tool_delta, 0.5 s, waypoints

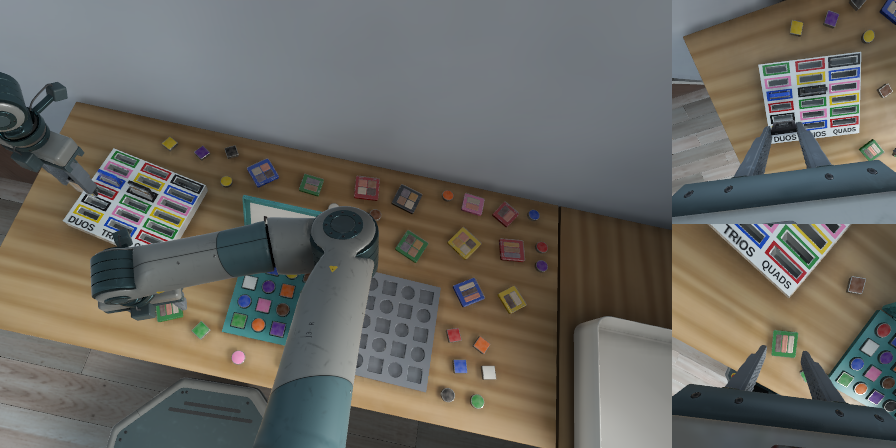R -280 925 183, -3 100 2, 98 2 19, 64. L -465 853 420, 2 100 -1, 94 -2 -35, 45. Camera 978, 7 93 37, 100 -7 0

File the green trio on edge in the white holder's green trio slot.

R496497512498497495500 L499497510501502503494
